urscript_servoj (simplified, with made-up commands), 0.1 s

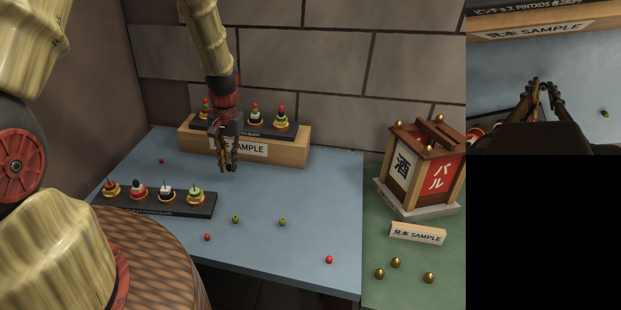R joints -5 47 34 69 0 28 4, 670 54 68, 2 0 -100, 1 -100 0, 17. Torso joints 416. Base. Camera -76 -282 685, 75 32 -58, 36 -93 -5
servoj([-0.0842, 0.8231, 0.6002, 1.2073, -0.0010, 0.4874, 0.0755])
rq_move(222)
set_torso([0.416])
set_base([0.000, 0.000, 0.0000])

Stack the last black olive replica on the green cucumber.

servoj([-0.1191, 0.6859, 0.6486, 1.3405, -0.0027, 0.4507, 0.1114])
rq_move(228)
